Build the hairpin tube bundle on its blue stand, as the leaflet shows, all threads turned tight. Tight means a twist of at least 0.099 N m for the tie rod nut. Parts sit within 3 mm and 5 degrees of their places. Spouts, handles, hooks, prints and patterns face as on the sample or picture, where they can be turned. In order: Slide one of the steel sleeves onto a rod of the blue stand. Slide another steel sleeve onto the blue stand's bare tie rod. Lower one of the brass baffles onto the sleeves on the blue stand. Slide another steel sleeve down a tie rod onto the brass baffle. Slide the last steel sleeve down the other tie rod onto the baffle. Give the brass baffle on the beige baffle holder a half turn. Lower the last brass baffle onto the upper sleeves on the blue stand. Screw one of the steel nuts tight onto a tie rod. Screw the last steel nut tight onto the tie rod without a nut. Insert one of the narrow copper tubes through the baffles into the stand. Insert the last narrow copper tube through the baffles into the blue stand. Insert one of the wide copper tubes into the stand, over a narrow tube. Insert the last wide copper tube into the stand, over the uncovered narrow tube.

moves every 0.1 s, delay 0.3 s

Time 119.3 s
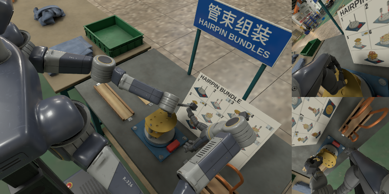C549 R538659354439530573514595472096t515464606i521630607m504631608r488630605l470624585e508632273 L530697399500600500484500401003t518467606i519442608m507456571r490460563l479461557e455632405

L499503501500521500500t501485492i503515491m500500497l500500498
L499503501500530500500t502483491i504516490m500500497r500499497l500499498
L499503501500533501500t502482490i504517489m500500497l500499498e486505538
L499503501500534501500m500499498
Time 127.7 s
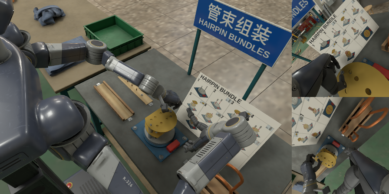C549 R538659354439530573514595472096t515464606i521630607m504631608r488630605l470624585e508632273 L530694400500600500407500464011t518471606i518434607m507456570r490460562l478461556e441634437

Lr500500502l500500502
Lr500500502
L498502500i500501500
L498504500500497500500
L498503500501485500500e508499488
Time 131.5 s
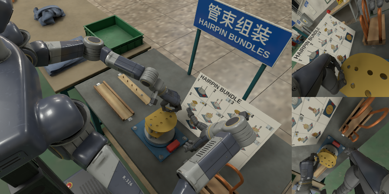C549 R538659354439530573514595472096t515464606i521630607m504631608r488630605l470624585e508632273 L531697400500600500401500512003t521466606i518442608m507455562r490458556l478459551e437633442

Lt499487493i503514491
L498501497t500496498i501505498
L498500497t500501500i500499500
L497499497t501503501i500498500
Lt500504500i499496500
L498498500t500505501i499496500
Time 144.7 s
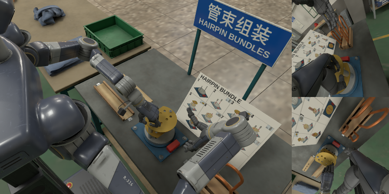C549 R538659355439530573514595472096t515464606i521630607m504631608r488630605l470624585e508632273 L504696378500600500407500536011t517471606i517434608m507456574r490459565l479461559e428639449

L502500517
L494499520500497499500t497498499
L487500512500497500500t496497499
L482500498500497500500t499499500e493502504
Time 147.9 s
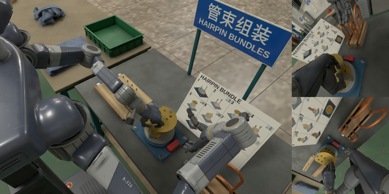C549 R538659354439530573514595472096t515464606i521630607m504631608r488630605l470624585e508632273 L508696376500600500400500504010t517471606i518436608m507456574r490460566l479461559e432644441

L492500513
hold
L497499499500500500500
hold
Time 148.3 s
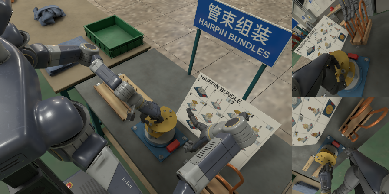C549 R538659354439530573514595472096t515464606i521630607m504631608r488630605l470624585e508632273 L506696383500600500400500500010t518471606i518436608m507456574r490460566l479461559e430643444

L497499498t501500500
L491500496500499500500
L486500492500497500500
L492499487500497500500
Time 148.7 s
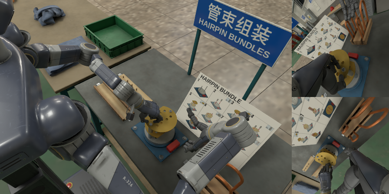C549 R538659354439530573514595472096t515464606i521630607m504631608r488630605l470624585e508632273 L506696383500600500400500500010t517470606i518436608m507456574r490460566l479461559e429644445

L501499482500498500500i500501499
L509500486500498500500i501504499
L514500496500498500500i500504499
L513499508500497500500i500501500e505494499
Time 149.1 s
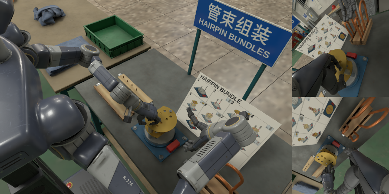C549 R538659355439531573514595472096t515464606i521630607m504631608r488630605l470624585e508632273 L503696379500600500400500496011t518470606i517432609m507456574r490460566l479461559e429645443

L506499516500497500500
L495499517500497499500t499500500
L487500516500497499500t496498499
L484500505500497500500t496497499
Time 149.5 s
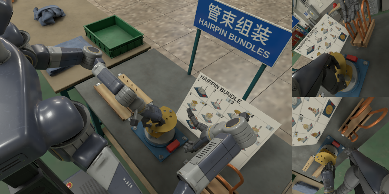C549 R538659354439530573514595472096t515464606i521630607m504631608r488630605l470624585e508632273 L508696378499600500400499493011t520472607i518436608m507456574r490460566l479461559e434644439

L484500492500497500500t499499499
L493500484500497500500
L502500482500498500500e513498487
L510500487500498500500
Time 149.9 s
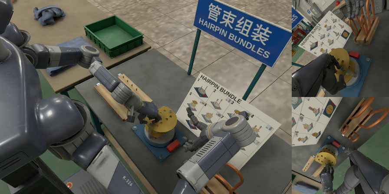C549 R538659355439531573514595472096t515464606i521630607m504631608r488630605l470624585e508632273 L503696382500600500401500488010t517470606i518436608m507456574r490460566l479461559e429646442

L515499498500498500500
L511499510500498500500
L504499517500497500500
L493499517500497500500t499500500
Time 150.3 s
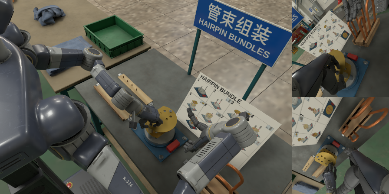C549 R538659354439530573514595472096t515464606i521630607m504631608r488630605l470624585e508632273 L506697376500600500401500484010t517470606i518435608m507456574r490460566l479461559e433646438

L486500515501497500500
L484500505500497499500t495498499e494502505
L485500491500497500500
L494500484500497500500t500499500
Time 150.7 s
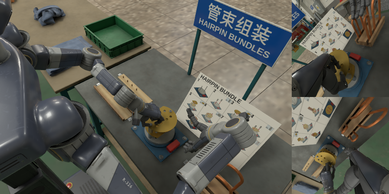C549 R538659354439530573514595472096t515464606i521630607m504631608r488630605l470624585e508632273 L506696381500600500402500480011t519472607i518436608m507456574r490460566l479461559e433646439

L504499482500497500500t501500500
L511500488
L515499500500498500500
L510499512500497500500
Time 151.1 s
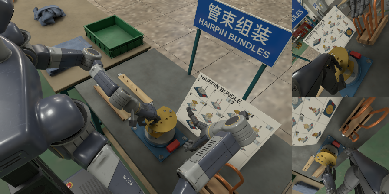C549 R538659355439531573514595472096t515464606i521630607m504631608r488630605l470624585e508632273 L503696379500600499403500475011t517470606i517433609m507456574r490460566l479461559e432647439

L502499517500497500500
L492500516500497499500e492500510
L484500513501497499500t495499500
L483500503500497500500t494498499
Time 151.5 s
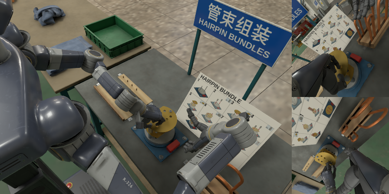C549 R538659354439530573514595472096t515464606i521630607m504631608r488630605l470624585e508632273 L508696378499600499404499472011t520471607i518435608m507456574r490460566l479461559e435646435

L486500489500497500500t498499500
L496499483500497500500
L506499483500498500500t501500500
L512500490500498500500
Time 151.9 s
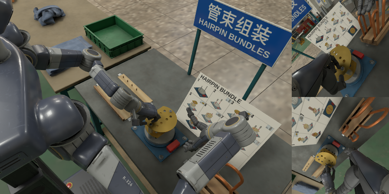C549 R538659355439531573514595472096t515464606i521630607m504631608r488630605l470624585e508632273 L503697381500600500405500468010t516471606i518436608m507456574r490460566l479461559e432647438

L515500502500498500500
L509499513500498500500e502495503
L500499518500497500500e496497509
L490499515500497500500e492501509
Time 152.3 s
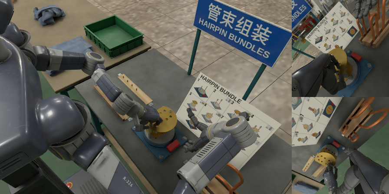C549 R538659354439530573514595472096t515464606i521630607m504631608r488630605l470624585e508632273 L507697377500600500407500464010t517471607i518435608m507456574r490460566l479461559e436648433

L484500510500497500500e491504507
L484500499500497500500t497498499e496504501
L487500489500497500500
L492500489t500499500
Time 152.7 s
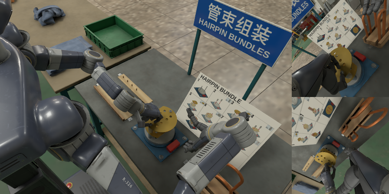C549 R538659354439530573514595472096t515464606i521630607m504631608r488630605l470624585e508632273 L506696382500600500408500460011t518472607i518436608m507456574r490460566l479461559e435647435

Lt501500500
L497499496
hold
L499500496i501504499
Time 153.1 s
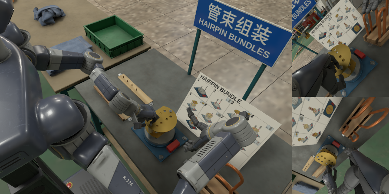C549 R538659355439530573514595472096t515464606i521630607m504631608r488630605l470624585e508632273 L502697380500600500410500457011t517470606i517433608m507456574r490460566l479461559e434649434

L504500491500500500500
L509499487500499500500i501505498
L513500492500498500500
L514500503500497500500
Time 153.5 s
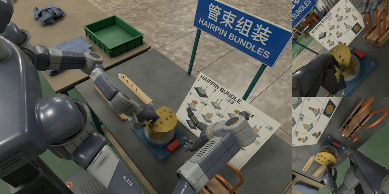C549 R538659355439530573514595472096t515464606i521630607m504631608r488630605l470624585e508632273 L502697379500600500410500456011t518471606i517433609m507456574r490460566l479461559e434649434

L508499514500497499500i499500500
L499499518500498499500i500498501
L488499514500498500500i500498501e494500510
L482500509501497500500t495498499
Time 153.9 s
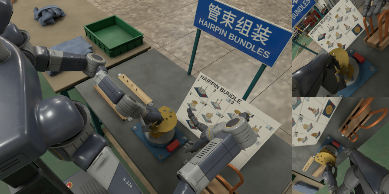C549 R538659354439530573514595472096t515464606i521630607m504631608r488630605l470624585e508632273 L508697378499600500412499453009t518471606i518437607m507456574r490460566l479461559e438648430

L484500498500497500500t495498498
L489500487500497500500t498499499
L499499484500497500500t500500501
L509499486500498500500t501500501
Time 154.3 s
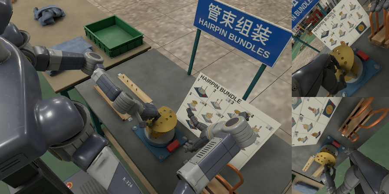C549 R538659354439530573514595472096t515464606i521630607m504631608r488630605l470624585e508632273 L504697382500600500413500450010t518471606i518436608m507456574r490460566l479461559e435648433

L514500493500498500500
L514500505500497500500i500503499
L506499515
L496499518500498500500e495498511
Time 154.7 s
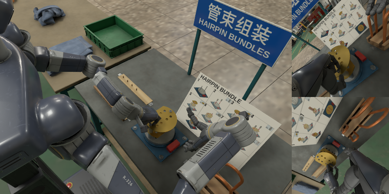C549 R538659354439530573514595472096t515464606i521630607m504631608r488630605l470624585e508632273 L505697376500600500416500446011t517471607i518434608m507456574r490460566l479461559e438649428

L487500513500497500500
L482500507501496500500t495498498
L485500495500497499500t496497498
L491500485500498500500t499499499
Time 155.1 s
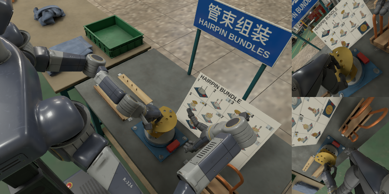C549 R538659354439530573514595472096t515464606i521630607m504631608r488630605l470624585e508632273 L507697381499600499418499443013t521474608i518436608m507456574r490460566l479461559e438648429

L501499484500497500500
L510499487500497500500
L514500495500498500500t501500501
L513499507500498500500
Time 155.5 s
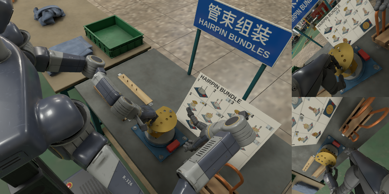C549 R538659355439531573514595472096t515464606i521630607m504631608r488630605l470624585e508632273 L502697379500600500421500439011t517470606i517434608m507456574r490460566l479461559e437650429

L505499516500498500500e499496507
L495499517500497499500e495499511
L486500512500497499500e493503509
L481501506500497500500t495498499
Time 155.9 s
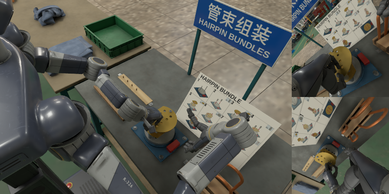C549 R539659354439530573514595472096t515464606i521630607m504631608r488630605l470624585e508632273 L508697378499600500423500436010t517470607i518436608m507456574r490460566l479461559e440649424

L484500494500497500500t496497498
L492500485500497500500
L503499484501497500500t500500499
L512499488500498500500t501500500
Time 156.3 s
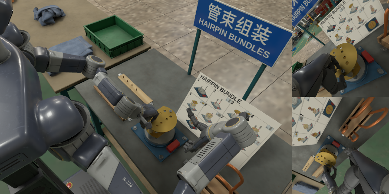C549 R538659354439530573514595472096t515464606i521630607m504631608r488630605l470624585e508632273 L503697381500600499426500433010t518471607i518436608m507456574r490460566l479461559e437650428

L514500497500498500500
L512500509500498500500
L503499516500498500500
L493499517500497500500e495500511
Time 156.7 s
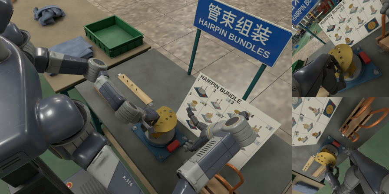C549 R538659354439530573514595472096t515464606i521630607m504631608r488630605l470624585e508632273 L506697376500600500429500430010t517470606i517435608m507456574r490460566l479461559e441649422

L485499510500497500500t498500500e495502509
L482500504500497500500e495504504
L491499499500498500500t494498499
L503497493t498499500
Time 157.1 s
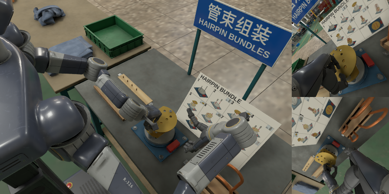C549 R539659354439530573514595472096t515464606i521630607m504631608r488630605l470624585e508632273 L507696380500600499431500427012t523472607i518436608m507456574r490460566l479461559e440649424

L505497493t500499500
L502498496t501500500
hold
hold
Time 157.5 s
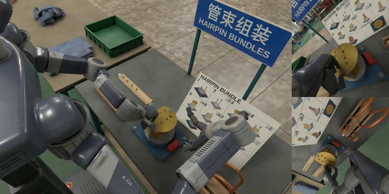C549 R538659355439531573514595472096t515464606i521630607m504631608r488630605l470624585e508632273 L505696380500600500433500426010t516470606i518436608m507456574r490460566l479461559e440649424

hold
hold
L492501496
L488502492
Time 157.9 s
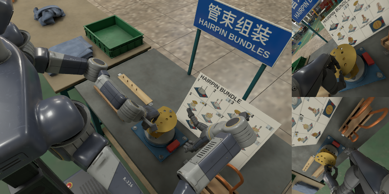C549 R538659354439530573514595472096t515464606i521630607m504631608r488630605l470624585e508632273 L505696379500600500433500426010t517470606i518436608m507456574r490460566l479461559e441649423

L497501491501500499500
L508501493i500502500
L513500500
L511500509
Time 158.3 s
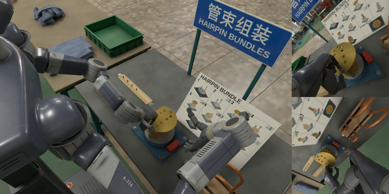C549 R538659354439530573514595472096t515464606i521630607m504631608r488630605l470624585e508632273 L503696378500600500433500426011t517470606i517433608m507456574r490460566l479461559e440650423

L503499515
L494499516499499500500e494500514
L485499511
L481500504501499500500
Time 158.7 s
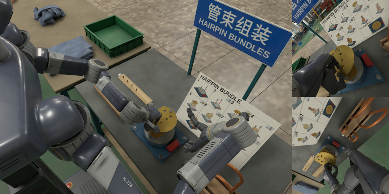C549 R538659354439530573514595472096t515464606i521630607m504631608r488630605l470624585e508632273 L508697379500600501433501426010t517471606i517436608m507456574r490460566l479461559e442649421

L486500493t496497499
L494500485t499499500
L504500484
L512499490t501500500
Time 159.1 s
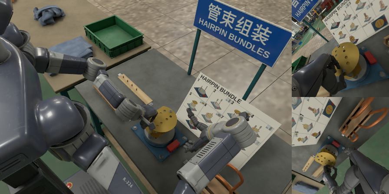C549 R538659354439530573514595472096t515464606i521630607m504631608r488630605l470624585e508632273 L503697381500600500434500425010t517471607i517436608m507456574r490460566l479461559e439650425

L515500498
L512500509500500500500i501503499
L502499516i500500499e497497511
L492499517
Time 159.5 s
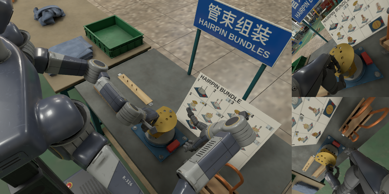C549 R538659354439530573514595472096t515464606i521630607m504631608r488630605l470624585e508632273 L506697376500600500434500425010t517470607i517435608m507456574r490460566l479461559e442649420

L485499511
L482500505t495498498
L492498498500499500500t495497498
L504497493t499499499
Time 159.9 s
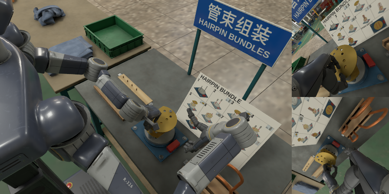C549 R538659354439530573514595472096t515464606i521630607m504631608r488630605l470624585e508632273 L506696381500600500433500425012t522473608i518435607m507456574r490460566l479461559e441649423

L506497493t501500500
hold
hold
hold
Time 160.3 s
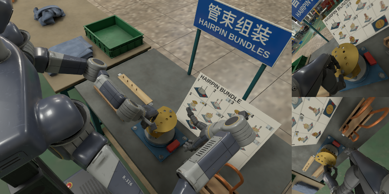C549 R538659355439531573514595472096t515464606i521630607m504631608r488630605l470624585e508632273 L505696380500600500435500424010t517470606i518435607m507456574r490460566l479461559e440650423

hold
hold
L499500499500488500500
L499500498500477500500
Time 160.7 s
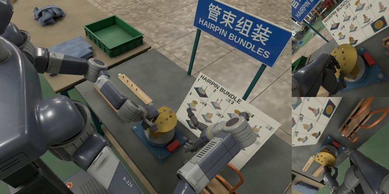C549 R538659354439530573514595472096t515464606i521630607m504631608r488630605l470624585e508632273 L505696380500600500434500424010t518471606i518435607m507456574r490460566l479461559e441649423

L498499498500473499500e511497475
L498499499500474499500
L498501500500484500500
L498502501
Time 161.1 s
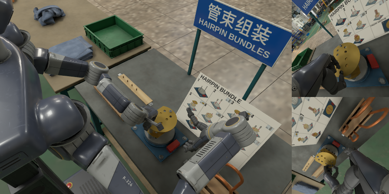C549 R538659354439530573514595472096t515464606i521630607m504631608r488630605l470624585e508632273 L505696379500600500453500412010t518471606i518435607m507456574r490460566l479461559e443649417

L498501502
hold
L498500500500500500500
hold
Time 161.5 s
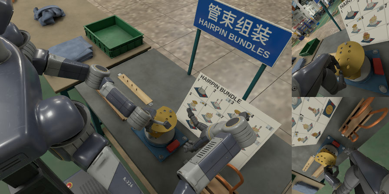C549 R538659354439530573514595472096t515464606i521630607m504631608r488630605l470624585e508632273 L505697379500600500471500404010t518471606i518435607m507456574r490460566l479461559e445649411

Lt500496500i500504500
Lt500495500
Li501504500
Li501504500
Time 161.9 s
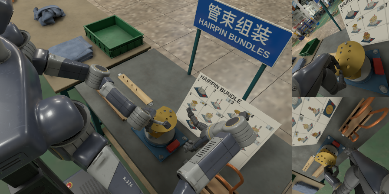C549 R538659354439530573514595472096t515464606i521630607m504631608r488630605l470624585e508632273 L505697379500600500471500404010t518470606i518435607m507456574r490460566l479461559e445649411

Lt500503500i501504500
Li500504500
Lt500499499i500502499
Lt501490496i501507496m500500498r500500498l500500499
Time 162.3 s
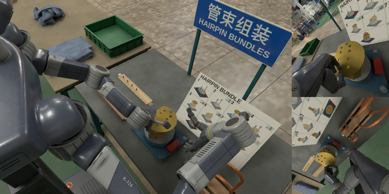C549 R538659354439530573514595472096t515464606i521630607m504631608r488630605l470624585e508632273 L505697379500600500471500404003t518467606i519441608m507456574r490460566l479461559e445649411

Lt502484492i503512492m500500497r500500497l501500497
Lt502484491i503514490m500500497
Lt502483491i504516490m500500497r500500497l501499497
L499500500m500500497r500500497
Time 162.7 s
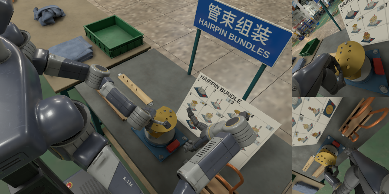C549 R538659354439530573514595472096t515464606i521630607m504631608r488630605l470624585e508632273 L505697379500600500471500404002t518467606i518443607m507456573r490460565l479461558e445649411

Lm500500497l500500498
L499501500t502483490m500500497r500500497l500500498
L499502500500502500500
L499503500500514500500m500500497r500499497l500499498
